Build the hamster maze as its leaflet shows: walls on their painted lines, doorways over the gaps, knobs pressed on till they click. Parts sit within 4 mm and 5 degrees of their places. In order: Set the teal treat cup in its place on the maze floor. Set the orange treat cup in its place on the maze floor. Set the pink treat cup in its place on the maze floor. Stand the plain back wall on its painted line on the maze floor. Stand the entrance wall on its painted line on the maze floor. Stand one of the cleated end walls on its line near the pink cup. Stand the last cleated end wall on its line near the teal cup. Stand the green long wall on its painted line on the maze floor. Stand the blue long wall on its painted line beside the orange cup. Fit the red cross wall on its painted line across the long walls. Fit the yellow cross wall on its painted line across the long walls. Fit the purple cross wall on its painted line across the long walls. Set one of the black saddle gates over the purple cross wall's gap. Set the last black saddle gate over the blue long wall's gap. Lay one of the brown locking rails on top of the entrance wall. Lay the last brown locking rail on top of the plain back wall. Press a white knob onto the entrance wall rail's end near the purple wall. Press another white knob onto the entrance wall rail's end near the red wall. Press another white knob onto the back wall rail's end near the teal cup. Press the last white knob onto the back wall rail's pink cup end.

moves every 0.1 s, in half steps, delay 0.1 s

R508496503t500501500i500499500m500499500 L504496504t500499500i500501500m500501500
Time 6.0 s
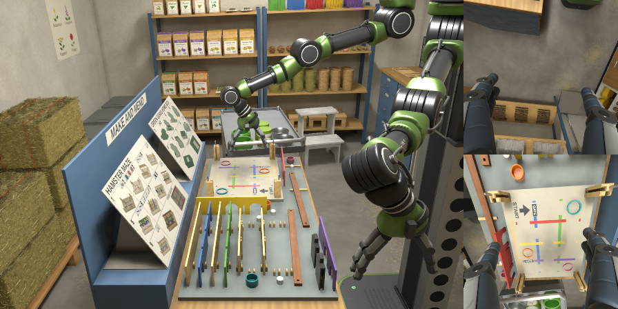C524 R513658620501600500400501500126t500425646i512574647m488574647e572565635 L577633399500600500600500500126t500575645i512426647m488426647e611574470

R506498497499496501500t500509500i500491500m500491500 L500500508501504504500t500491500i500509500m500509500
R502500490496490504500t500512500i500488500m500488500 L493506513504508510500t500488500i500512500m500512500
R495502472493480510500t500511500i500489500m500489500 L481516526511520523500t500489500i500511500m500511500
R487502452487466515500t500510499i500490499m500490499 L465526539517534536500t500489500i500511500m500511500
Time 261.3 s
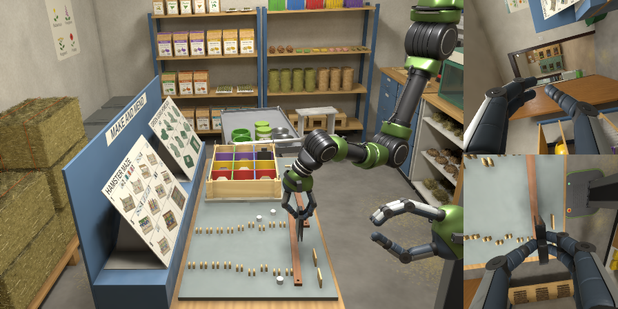C524 R544664502508600500600492496008t500488644i512514646m488514646e627634546 L562599385401500515495594467012t500515645i512486647m488486647e649640438

R372482533
R390492529
R420496523
R449498515
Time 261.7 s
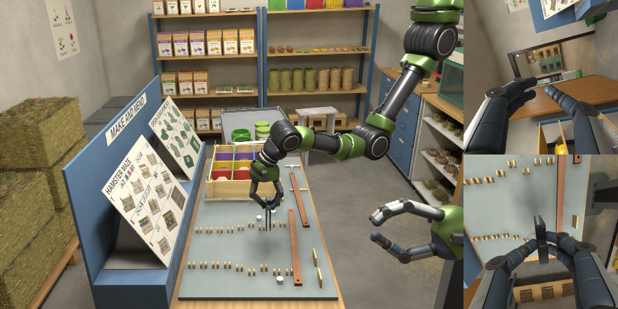C524 R521659507508600500600492496008t500488644i512514646m488514646e609624543 L561599385401500515495594467012t500515645i512486647m488486647e649640438

R474498508t500523488i500480491
hold
hold
hold
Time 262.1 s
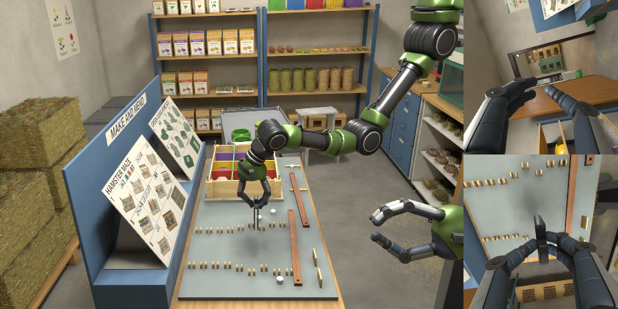C524 R514659508508600500600492496008t500488645i512514646m488514646e604620543 L562599385401500515495594467012t500515645i512486647m488486647e649640438

B500499500
R503498503500498500500 B500495500
R503498503 B499487500
B499476500
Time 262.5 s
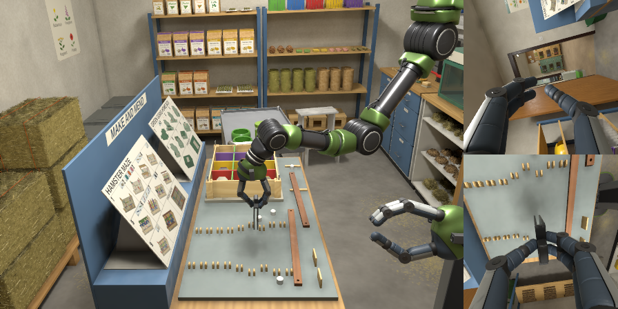C524 R514659509508600500600492497008t500488645i512514646m488514646e604620544 L562599385401500515495594467012t500515645i512486647m488486647e649640439

B499466500
B498457500
B497450500
B497443500
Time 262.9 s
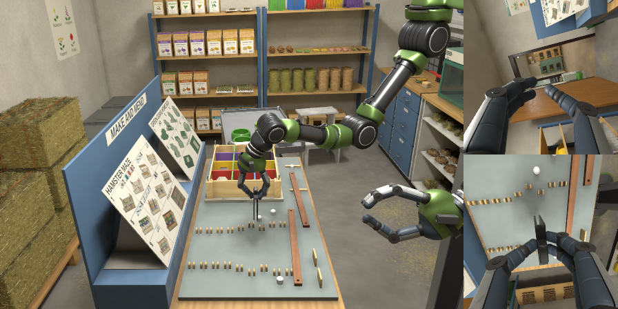C524 R514659529508600500600492497008t500488645i512514646m488514646e605621563 L562599405401500515495594467012t500515645i512486647m488486647e650640458

B498438500
B498435500
B497433500
B496431500
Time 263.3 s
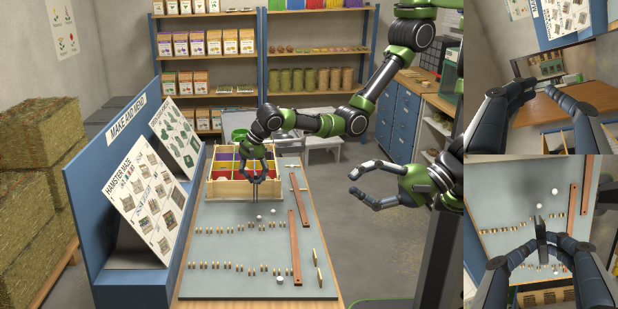C524 R515659552508600500600492497008t500488645i512514646m488514646e606620583 L563599429401500515495594467012t500515645i512486647m488486647e651640478

B497431500
B497433500
B497436500
B497441500
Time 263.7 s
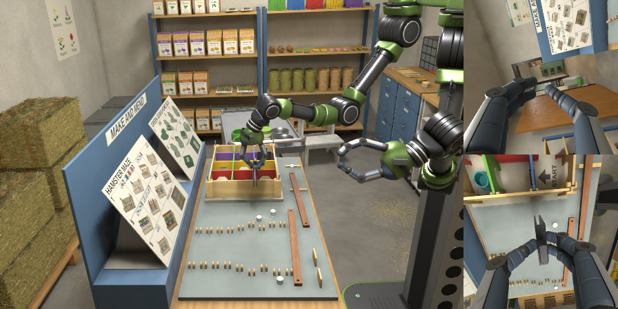C524 R517659582508600500600492497008t500488645i512514646m488514646e607620613 L565599458401500515495594467012t500515645i512486647m488486647e652640508

B498447500
B498454500
B498462500
B499471500
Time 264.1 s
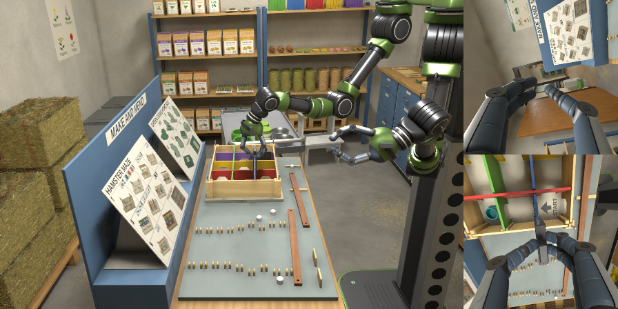C524 R517659604508600500600492497008t500488645i512514646m488514646e608620636 L565599481401500515495594467012t500515645i512486647m488486647e653640531

Rt500522489i500479490m500479490 B500481500
B500491500
hold
hold
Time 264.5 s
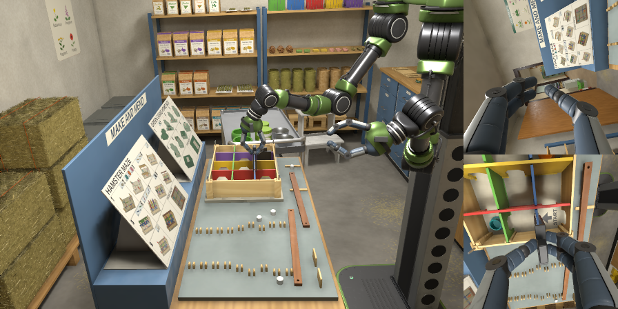C524 R517659611508600500600492497008t500488645i512514646m488513646e608620645 L565599488401500515495594467012t500515645i512486647m488486647e653640540

hold
hold
hold
hold
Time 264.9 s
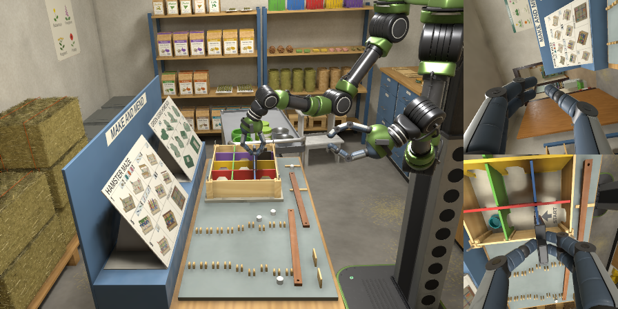C524 R518659610508600500600492497008t500488645i512514646m488513646e608620645 L566599486401500515495594467012t500515645i512486647m488486647e653640540

hold
hold
hold
R503496503
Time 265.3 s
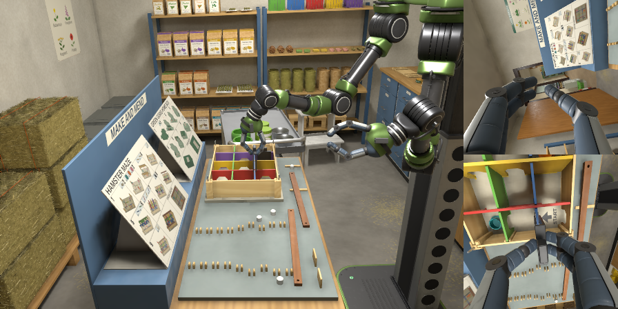C524 R518659611508600500600492497008t500488645i512514646m488513646e608620645 L565599487401500515495594467012t500515645i512486647m488486647e653640540

R503494506
R503494509500502500500
R503494506
R501498504
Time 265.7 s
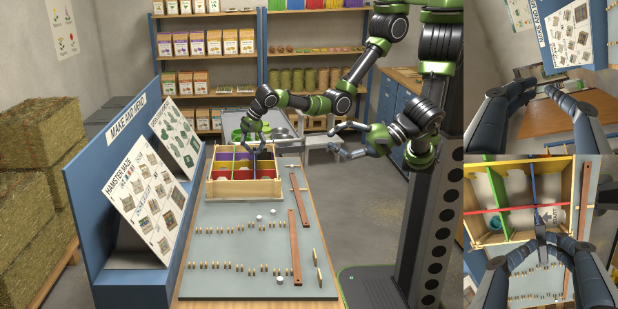C524 R518659611508600500600492497008t500488645i512514646m488513646e608620645 L566599487401500515495594467012t500515645i512486647m488486647e653640540

R501500501 L503498503
hold
hold
hold
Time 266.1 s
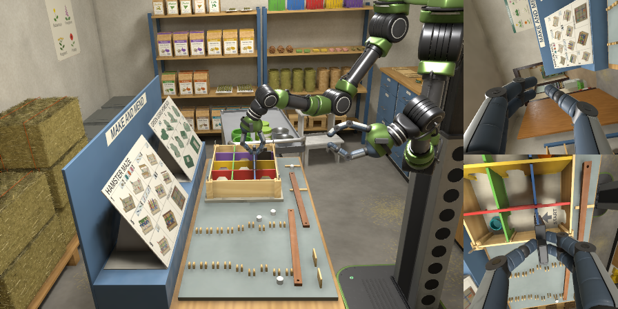C524 R517659611508600500600492496008t500488645i512514646m488513646e608620645 L565599487401500515495594467012t500515645i512486647m488486647e653640540

hold
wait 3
R503508503
R501518504500498500500
R503526506
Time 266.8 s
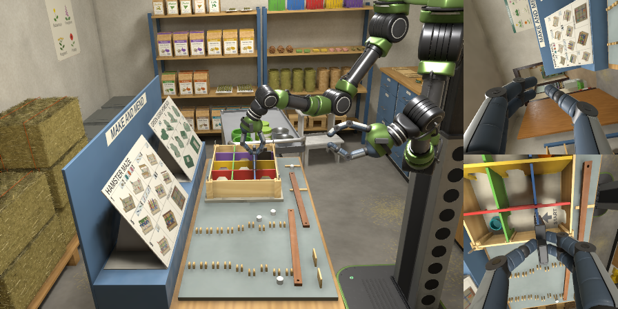C524 R517660611508600500600492496008t500488645i512514646m488513646e608620645 L565599487401500515495594467012t500515645i512486647m488486647e653640540

R501526504
R503524503
R503520503
R503518503
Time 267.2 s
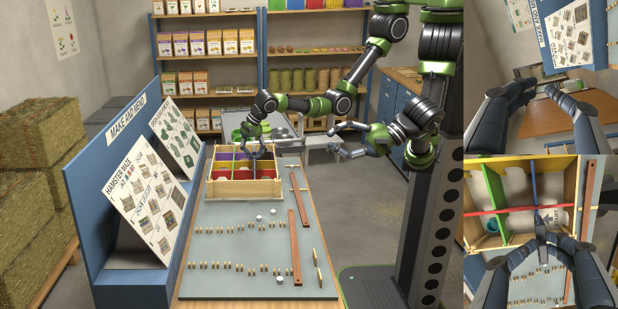C524 R517665611508600500600492497008t500488645i512514646m488513646e609621646 L565599487401500515495594467012t500515645i512486647m488486647e653640540

R503518503
R501516501
R501516501
R501516501
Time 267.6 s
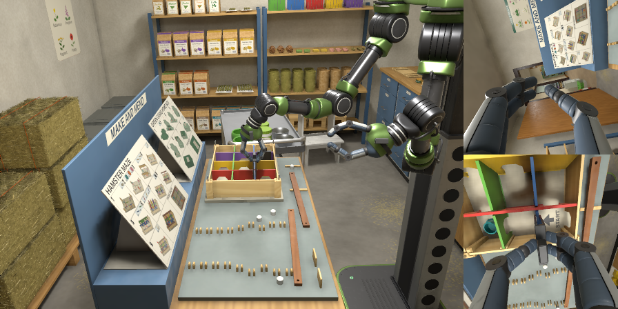C524 R517668611508600500600492497008t500488645i512513646m488513646e609621646 L566599487401500515495594467012t500515645i512486647m488486647e653640540

R503514503
R503508503
hold
hold
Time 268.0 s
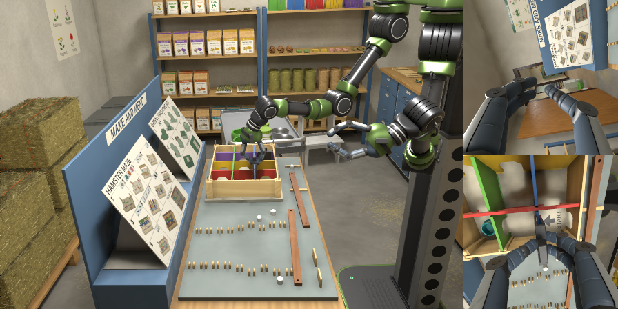C524 R517670611508600500600492497008t500488645i512513646m488513646e609622646 L565599487401500515495594467012t500515645i512486647m488486647e653640540

hold
Ri500478489
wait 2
R501510501
R503524500
R504540502
R504550502
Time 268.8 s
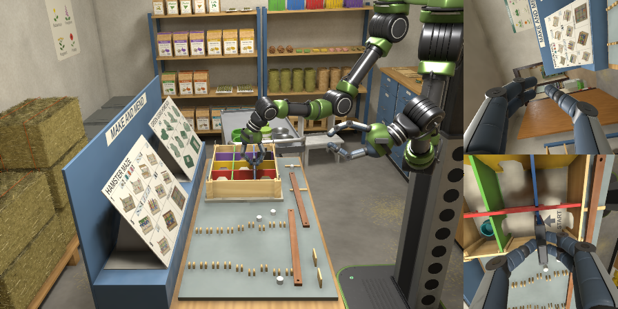C524 R517673611508600500600492497008t500488645i512513646m488513646e610622646 L566599487401500515495594467012t500515645i512486647m488486647e653640540

R503554503
R501554501500498500500
R501546501
R501534501
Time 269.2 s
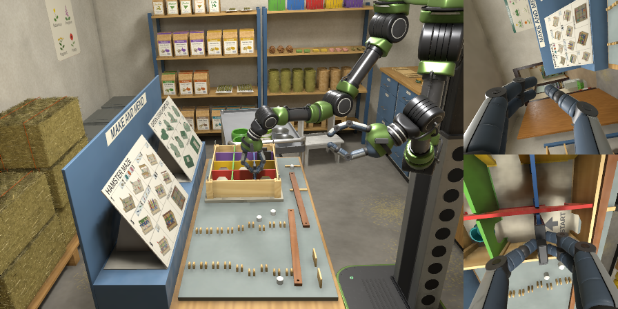C524 R517682611508600500600492497008t500488645i512513646m488513646e610622646 L565599487401500515495594467012t500515645i512486647m488486647e653640540

R503520503
R503510503
R503504503
hold
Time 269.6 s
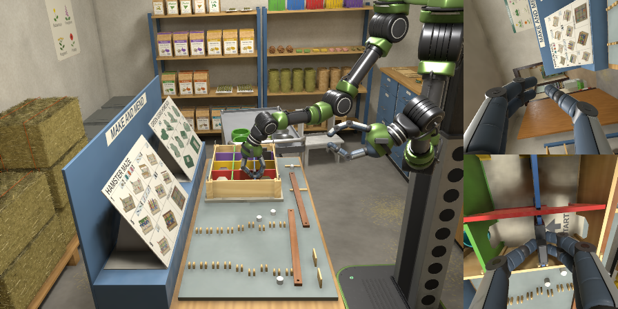C524 R517687611508600500600492498008t500488645i512513646m488513646e609621646 L565599487401500515495594467012t500515645i512486647m488486647e653640540

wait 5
R503500503t500511495i500489495m500489496
Rt500501500i500499500m500499500
Rt500499500i500501500m500501500
Rt500498500i500503500m500503500
R503500503t500497500i500504500m500504500
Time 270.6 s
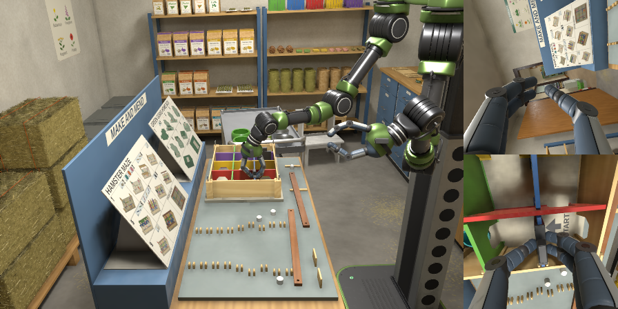C524 R517687611508600500600492498011t500486645i512515646m488515646e609621646 L566599487401500515495594467012t500515645i512486647m488486647e653640540

Rt500492500i500507500m500507500
Rt500492500m500505500
Rt500494500i500503500
R503494500t500496500i500503500m500503500
